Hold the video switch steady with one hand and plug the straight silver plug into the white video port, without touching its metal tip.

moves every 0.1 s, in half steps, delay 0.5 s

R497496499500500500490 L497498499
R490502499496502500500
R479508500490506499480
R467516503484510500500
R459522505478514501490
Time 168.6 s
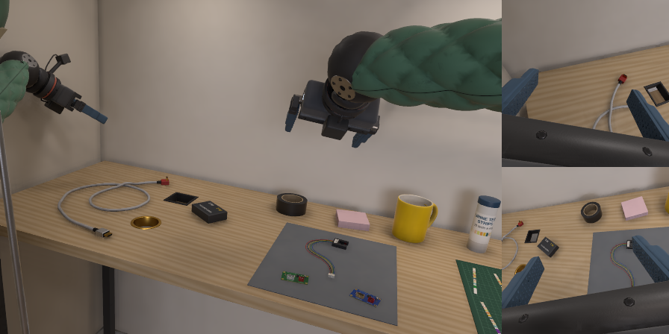C517 R537537427498558581599514493110e594485271 L400559528559555559568505427110e373567376

R447528508471520503500
R433536509464526502490
R420542510460530503500
R414544511460532503500e415638621
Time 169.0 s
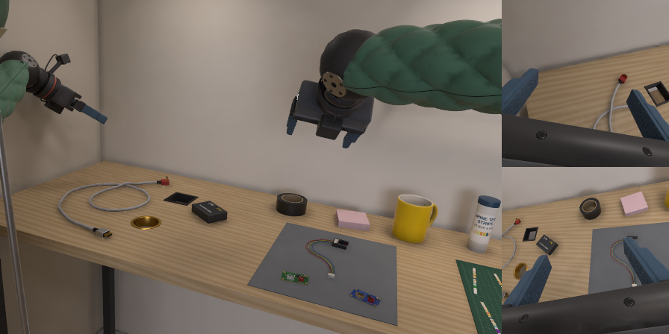C517 R535539427500562579599513490090e594488273 L400559528559555559568505427110e373567376

R405546511461538504490e414620635
R399550510461542504500e429580652
R396550512463546501490e432560658
R397550514468550500500e404570637
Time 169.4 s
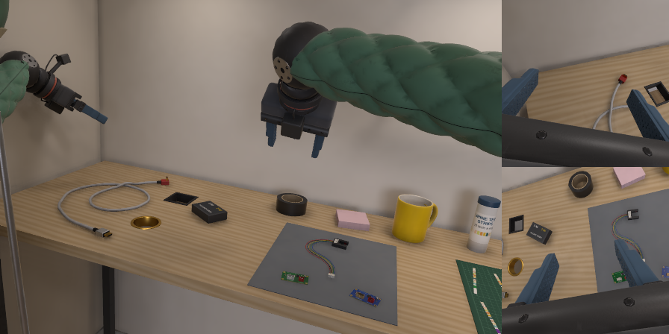C517 R524546429510577563595511472070e586507285 L400559528559555559568505427110e373567376

R403546512474548499500e387578605
R420534510483540498500e398564575
R435526508489532497500e448520574
R440524507491530496500e506466601
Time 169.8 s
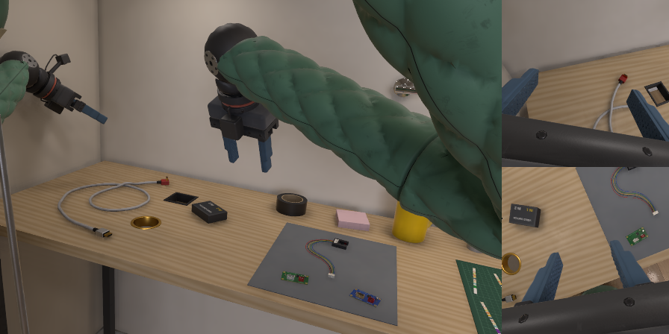C517 R504556431521591535584502446051e571530312 L400559529559555559568505427110e373567376

R437528511493534495500e530430631
R431534512494540494500e519426640
R422536513496546493500e492438637 L499498498
R408540517501554490500e463450635 L496496498
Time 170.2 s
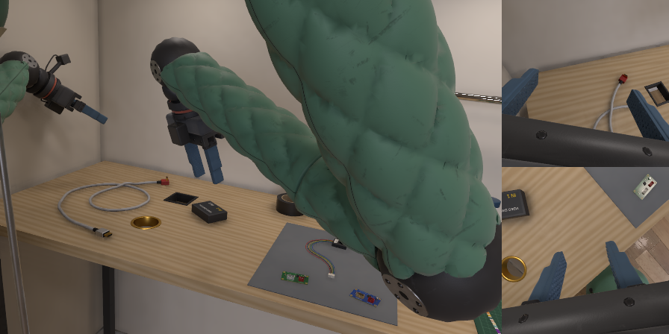C517 R486565434529595512563490423050e551544333 L400559529559555559568505427110e373567376

R397544518505560488500e437464627
R395544519511562487500e419478612
R404542519514560485500e416488590
R411538517519556484500e419484584 L501496497
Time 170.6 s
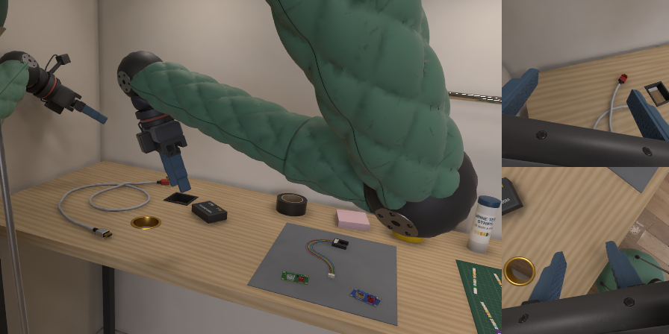C517 R473572436535594499541484410050e552534356 L400559529559555559568505427110e373567376

R420536517520552486500e425476578
R436528514519544489500e438478561
R450520510517534490500e450482545
R462516506515526494500e460482539
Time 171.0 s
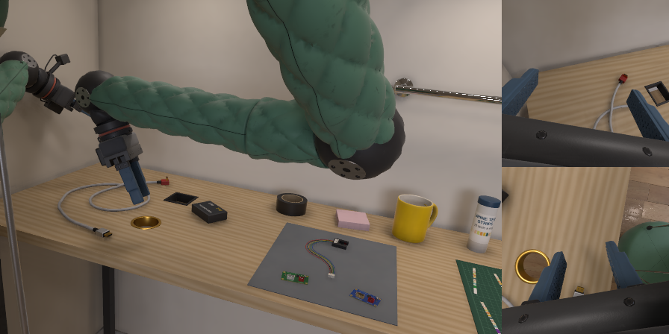C517 R453581440541590488499487401050e541526382 L400559529559555559568505427110e373567375

R472510504511518496500e473480534
R487504501505510497500e483486522
R496500500503504498500
hold
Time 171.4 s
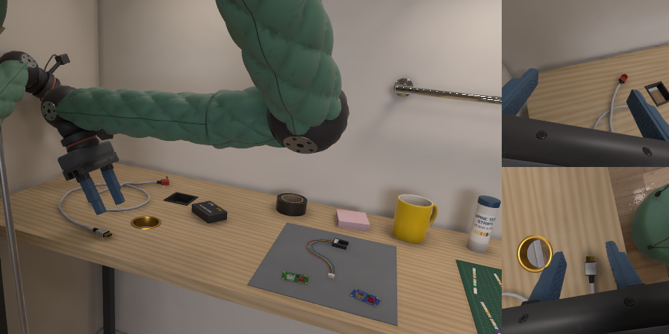C517 R437589443546588484464502407050e525523396 L400559529559555559568505427110e373567375

R500498496501500502500
R501498497498500501500
R502506499495500499500e491492512
R501514502489498497500e485484522
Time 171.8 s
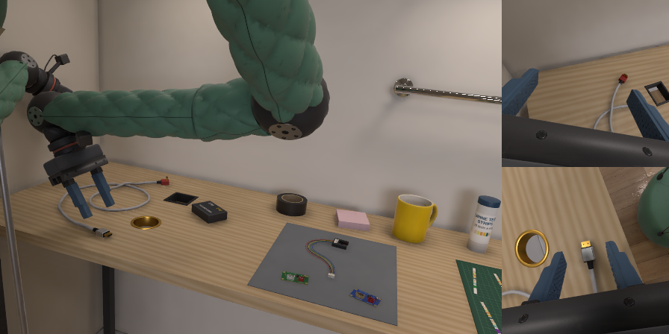C517 R432591445547587485454510412050e519520403 L400559529559555559568505427110e374567375

R502524503485498497500e477476532
R502530503484498496495e470472536
R504532502488498495500e472468535 L501496497
R500530500492498498490e474472531
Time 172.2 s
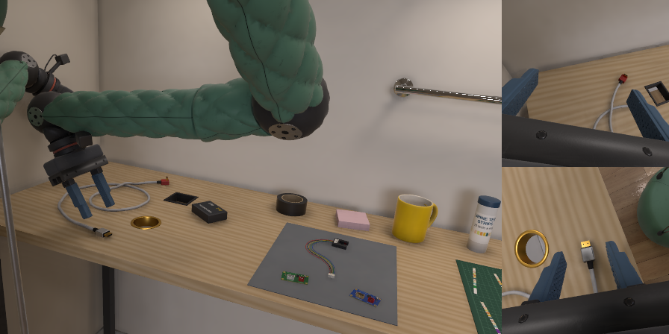C517 R432592445547587484454509412050e519520403 L400559528559555559568505427110e373567375

R502526499e481478523
R501522497e486488515
R502512499e491494508
hold
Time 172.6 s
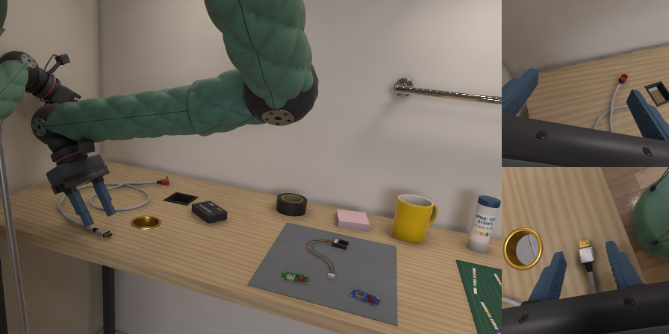C517 R432598446550583476455502411045e515515408 L400559529559555559568505427110e373567375

hold
hold
hold
hold
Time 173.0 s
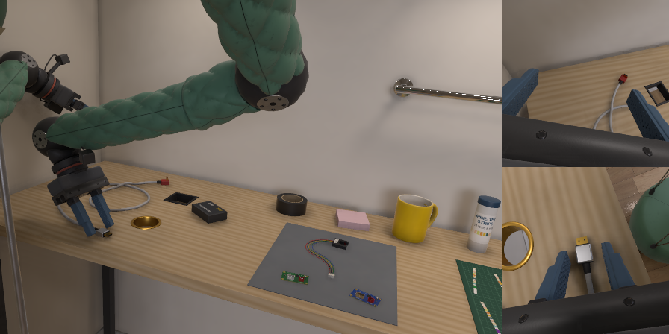C517 R432603446551582474456500410040e511511413 L400559528559555559568505427110e374567375

R501496495
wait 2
R501496497500500500492
R502496499500502500500e495492507
R502496499500504500460e495486512
Re494488510
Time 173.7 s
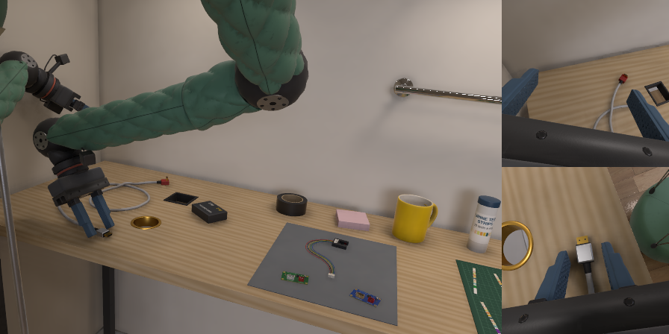C517 R432603446551582474456500410040e511511413 L400559529559555559568505427110e373567375

R502496499
hold
R503494498
R513482502501494502500
